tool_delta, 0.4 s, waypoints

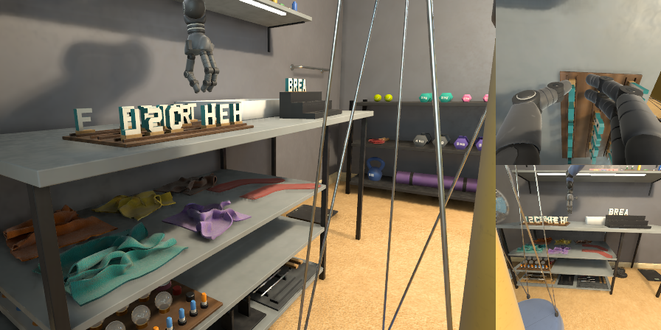R -164 -32 1204, 5 100 -3, 80 -6 -59, 24, tips 0 -24 177, 15 22 178, -15 23 178. Base. Camera 906, 0 21 98, 100 2 0

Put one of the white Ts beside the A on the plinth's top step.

R455490523500499501501t500500500i500500500m500499500
